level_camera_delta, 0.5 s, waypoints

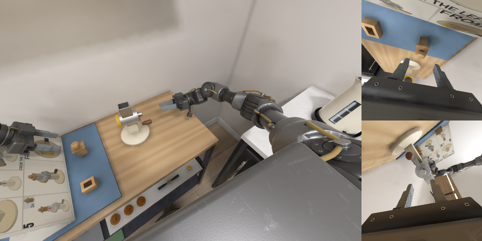R -91 496 495, -92 0 -39, 37 -34 -87, 44. L -501 483 287, 44 84 33, -61 0 80, 62. Base. Camera 629, 0 77 63, 100 0 0

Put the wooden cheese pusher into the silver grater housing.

R500500500 L534564522500503501500 B500500500
